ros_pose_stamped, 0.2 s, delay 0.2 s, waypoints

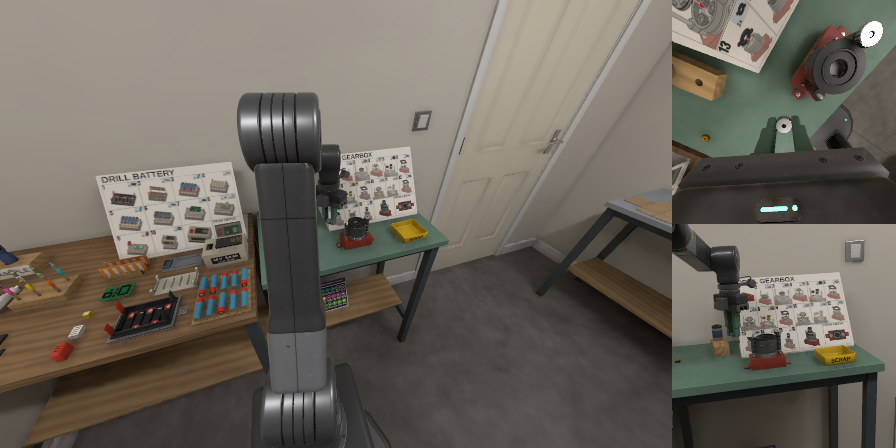R 548 -166 967, 0 0 -100, -74 -67 0, 21. Base. Camera -84 -23 1427, 78 -21 -59, -26 -97 0
pose: {position: {x: 0.5478, y: -0.1664, z: 0.9673}, orientation: {x: -0.914, y: 0.406, z: 0.001, w: 0.001}}
gripper: {position: 0.0211}
base: {forward: 0.0000, left: 0.0000, turn_left: 0.000}

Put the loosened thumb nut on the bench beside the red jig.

pose: {position: {x: 0.5519, y: -0.1484, z: 0.9241}, orientation: {x: -0.659, y: 0.752, z: -0.001, w: 0.001}}
gripper: {position: 0.0002}
base: {forward: -0.0003, left: -0.0001, turn_left: 0.000}
